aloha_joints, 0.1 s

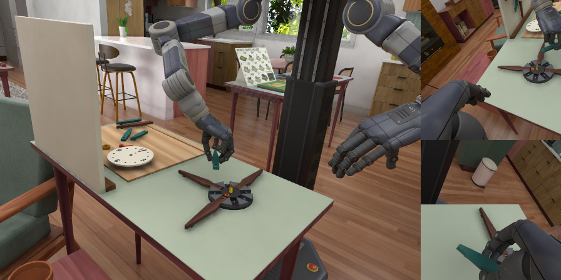R joints 21 68 -105 70 113 -67 -94, 397 -16 850, 0 -1 -100, -68 73 0, 16, tips 14 30 124, 23 60 125, 6 61 126, -10 43 56, -22 42 51. L joints 85 59 -72 85 93 -86 -41, 419 371 984, -16 -20 -97, -77 64 0, 96, tips 15 12 123, 21 -106 124, 4 -106 125, -13 -107 122, -28 -104 102. Torso joints 644. Base. Camera 1006 496 1217, -70 -62 -37, -68 73 6
[1.481, 1.029, -1.249, 1.479, 1.618, -1.507, -0.715, 1.00, 0.015, 0.012, 0.123, 0.021, -0.106, 0.124, 0.004, -0.106, 0.125, -0.013, -0.107, 0.122, -0.028, -0.104, 0.102, 0.370, 1.189, -1.825, 1.219, 1.970, -1.178, -1.633, 0.16, 0.014, 0.030, 0.124, 0.023, 0.060, 0.125, 0.006, 0.061, 0.126, -0.010, 0.043, 0.056, -0.022, 0.042, 0.051, 0.644, 0.000, 0.000, 0.000]

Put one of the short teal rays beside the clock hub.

[1.482, 1.030, -1.248, 1.482, 1.619, -1.508, -0.712, 1.00, 0.015, 0.012, 0.123, 0.021, -0.106, 0.124, 0.004, -0.106, 0.125, -0.013, -0.107, 0.122, -0.028, -0.104, 0.102, 0.226, 1.148, -1.816, 1.098, 1.973, -1.205, -1.746, 0.01, 0.016, 0.044, 0.120, 0.023, 0.054, 0.123, 0.006, 0.053, 0.123, -0.010, 0.043, 0.056, -0.021, 0.042, 0.051, 0.643, 0.000, 0.000, 0.000]
